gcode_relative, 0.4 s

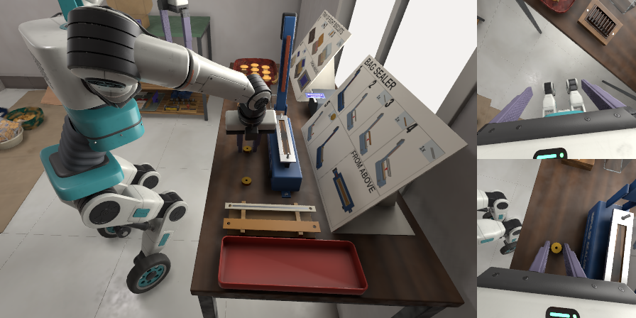R 315 -440 18, 25 31 -92, 77 -63 0, 35. L 373 6 210, 0 0 -100, 0 -100 0, 128. Base. Camera -115 -870 504, 51 55 -66, 74 -67 1

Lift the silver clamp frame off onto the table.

T1 G91 G1 X0.1 Y-0.3 Z1.8 A0.0 B0.0 C0.0 S54.0
